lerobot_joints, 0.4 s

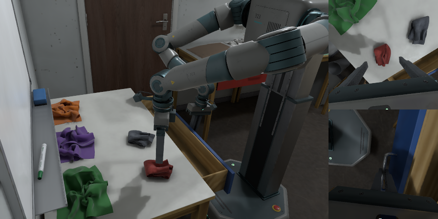R joints 61 29 -125 124 -152 75 27, 348 -130 696, 19 1 -98, 98 0 19, 12. L joints 94 24 -120 83 98 -63 29, 674 155 892, 0 0 -100, -46 -89 0, 118. Torso joints 778. Base. Camera 998 811 1469, -39 -78 -49, -90 42 5
{"right_j1.pos": 61.1, "right_j2.pos": 28.7, "right_j3.pos": -125.3, "right_j4.pos": 124.2, "right_j5.pos": -152.5, "right_j6.pos": 74.7, "right_j7.pos": 26.6, "right_grip.pos": 9, "left_j1.pos": 94.0, "left_j2.pos": 23.6, "left_j3.pos": -119.8, "left_j4.pos": 82.7, "left_j5.pos": 97.5, "left_j6.pos": -62.6, "left_j7.pos": 29.1, "left_grip.pos": 92, "t1.pos": 777.8, "forward.pos": 0.0, "left.pos": 0.0, "turn_left.pos": 0.0}

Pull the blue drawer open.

{"right_j1.pos": 58.9, "right_j2.pos": 28.6, "right_j3.pos": -125.8, "right_j4.pos": 126.5, "right_j5.pos": -154.6, "right_j6.pos": 77.4, "right_j7.pos": 28.5, "right_grip.pos": 5, "left_j1.pos": 94.0, "left_j2.pos": 23.6, "left_j3.pos": -119.8, "left_j4.pos": 82.7, "left_j5.pos": 97.5, "left_j6.pos": -62.6, "left_j7.pos": 29.1, "left_grip.pos": 92, "t1.pos": 777.7, "forward.pos": -0.1, "left.pos": 0.0, "turn_left.pos": 0.0}
